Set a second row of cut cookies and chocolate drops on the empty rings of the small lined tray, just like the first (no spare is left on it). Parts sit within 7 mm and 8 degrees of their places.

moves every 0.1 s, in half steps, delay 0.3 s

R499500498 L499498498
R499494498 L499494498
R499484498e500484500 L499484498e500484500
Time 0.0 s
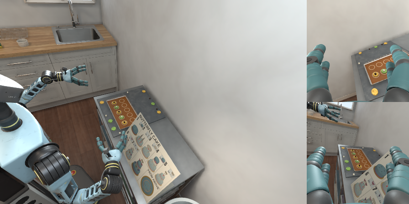C545 R470672354482507598595474519112t519434631i519566631m481566631r481434631e430725296 L403666470593507535531533411112t519566631i519434631m481434631r481566631e298707419

R499468498e498468501 L499468498e499468498
R498452497e500452500 L498450497e500454500
R498438497e511448498 L498438497e501446506
R498440497e509448499 L498440497e501446506
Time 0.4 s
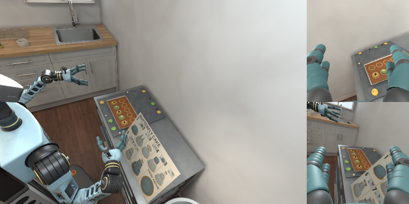C545 R470669354482507598595474519112t519434631i519566631m481566631r481434631e430723296 L403664470593507535531533411112t519566631i519434631m481434631r481566631e298705420

R499444498e506450499 L499444498e500448504
R499450498e500452500 L499448498e500452500
R499452498e498452501 L499450498e502452499
R499452498e497450502 L499452498e501452497
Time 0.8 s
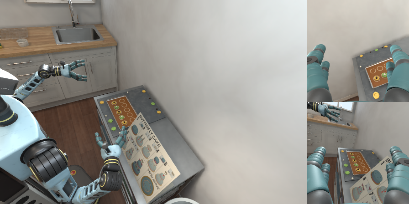C545 R470659354482507598595474519112t519434631i519566631m481566631r481434631e432714296 L403654470593507535531533411112t519566631i519434631m481434631r481566631e298695421

R499450498e498450501 L499450498e499450498
R499450498e497450499 L499450498e499450498
R498458497e491450501 L498456497e499452494
R498472497e487462501 L498472497e497464492
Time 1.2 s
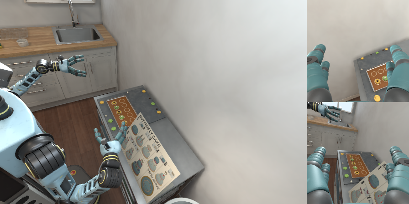C545 R470650354482507598595474519112t519434631i519566631m481566631r481434631e432705296 L403645470593507535531533411112t519566631i519434631m481434631r481566631e298687421

L498486497
R499496498
hold
hold
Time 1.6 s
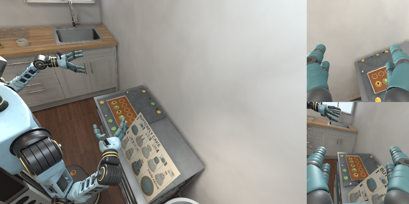C545 R470644354482507598595474519112t519434631i519566631m481566631r481434631e430698296 L403639470593507535531533411112t519566631i519434631m481434631r481566631e298680419

B501500498
B502502490
B505503480
B508505469
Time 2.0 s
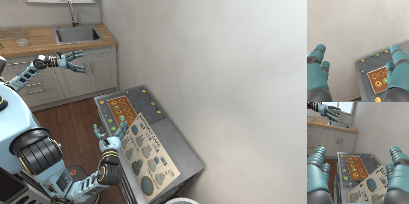C545 R470644354483507598595474519112t519434631i519566631m481566631r481434631e430698296 L403639470593507535531533411112t519566631i519434631m481434631r481566631e298680420

B511506459
B513508449
B515509441
B516510435
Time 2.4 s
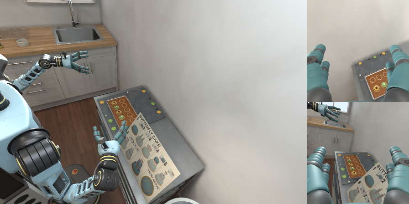C545 R472644348491507599596474510112t519434631i519566631m481566631r481434631e427698294 L415639470596507527523533408112t519566631i519434631m481434631r481566631e306680429

B518510429
B520511425
B520511422
L502500499 B520511421
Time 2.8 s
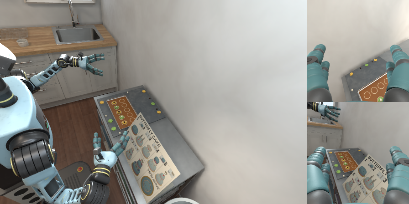C545 R474644336511507599596474492112t519434631i519566631m481566631r481434631e420698291 L442639466599507508505533406112t519566631i519434631m481434631r481566631e327680447

B520511421
B520512422
B519511425
B518510430
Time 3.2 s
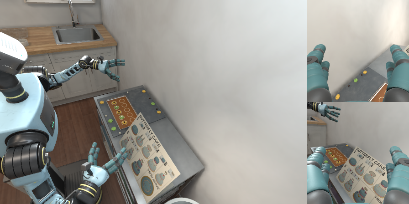C545 R474644320534507594591474469112t519434631i519566631m481566631r481434631e411698289 L474639454598507484483533407112t519566631i519434631m481434631r481566631e358680462

B517509437
B515509444
B512507453
B509506462
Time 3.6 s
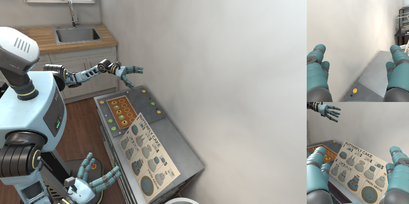C545 R471644306553507585583474450112t519434631i519566631m481566631r481434631e402698290 L499639437593507463463533413112t519566631i519434631m481434631r481566631e387680470

B507504472
B504503482
hold
hold
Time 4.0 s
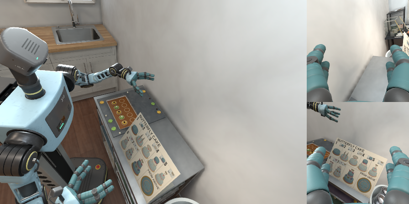C545 R468644299563507578576474441112t519434631i519566631m481566631r481434631e397698291 L511639426588507453453533418112t519566631i519434631m481434631r481566631e404680472

hold
B500500499
hold
hold
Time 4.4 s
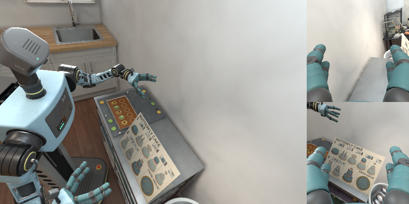C545 R467644298563507577576474440112t519434631i519566631m481566631r481434631e397698291 L512639424587507452452533419112t519566631i519434631m481434631r481566631e406680472

hold
hold
hold
hold
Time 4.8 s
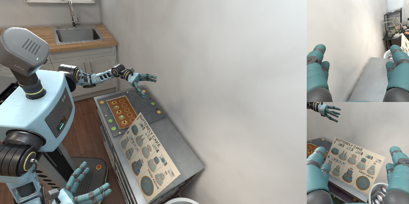C545 R467644298564507577575474440112t519434631i519566631m481566631r481434631e397698291 L512639424587507451452533419112t519566631i519434631m481434631r481566631e406680472

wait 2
L486508508498494504500t500488500i500512500m500512500r500488500
L474520519496490509500
L466534533495484515500t500489500i500511500m500511500r500489500
L470542542494478520500t500489499i500511499m500511499r500489499
L484554557493474523500t500489498i500511500m500511500r500489500
L498564569491470527500t500489493i500511495m500511495r500489495
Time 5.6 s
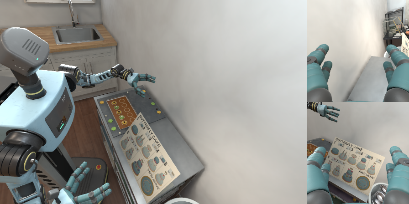C545 R467644298564507577575474440112t519434631i519566631m481566631r481434631e397698291 L510641426589509455454530416095t519555631i519444631m481444631r481556631e401681470

L511570582492468529500t500485485i500512488m500512488r500488488
L521572591490468530500t500485483i500517482m500517482r500483482
L523572597492470529500t500488487i500514485m500514485r500486485
L518570602491470527500t500495494i500511488m500511488r500489488
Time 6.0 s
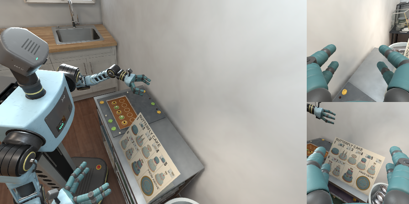C545 R467644298564507577575474440112t519434631i519566631m481566631r481434631e397698291 L508652437593521468464520409069t519542627i519456629m481456629r481544629e395684467

L505568603493470526500t500497497i500504495m500504495r500496495e496500498
L489568603493470526500t500498498i500502497m500502497r500498497e489502497
L471568601493472526500t500498499i500502499m500502499r500498499e477502493
L453566595494474525500t500495497i500508496m500508496r500492496
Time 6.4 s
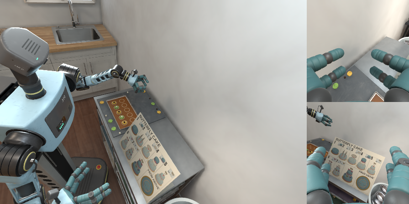C545 R467644298564507577575474440112t519434631i519566631m481566631r481434631e397698291 L512665455592535484479509403039t519527612i519473612m481473612r481527612e395683467

L435564585493474523500t500498499i500503499m500503499r500497499
L421562573495476522500t500501500i500499500m500499500r500501500
L409560562494476520500
L400558551494478520500
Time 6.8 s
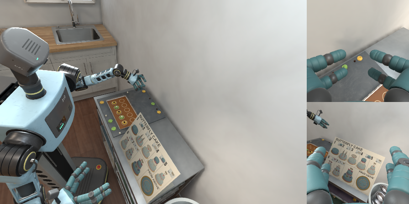C545 R467644298564507577575474440112t519434631i519566631m481566631r481434631e397698291 L506678473587549497495502400030t519524609i519477609m481477609r481523609e389684465

L393556536494478520500
L388556525496480519500e425498443
L386554514496480519500
L385556508496480519500
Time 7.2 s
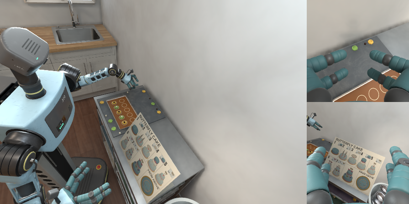C545 R467644298564507577575474440112t519434631i519566631m481566631r481434631e397698291 L490689484580559506509498400034t519525610i519475610m481475610r481525610e376683459

L386556498496480519500
L386558491494480518500
L388560483493480519500
L390562479494480520500e447474408
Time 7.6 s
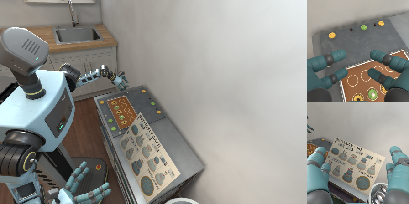C545 R467644298564507577575474440112t519434631i519566631m481566631r481434631e397698291 L470699488572568514522497402035t519526610i519475610m481475610r481525610e362682447

L395566476494480520500e468488392
L399572474492478521500e482490391
L407580475491476524500e490490408
L415584480491476524500e494488430
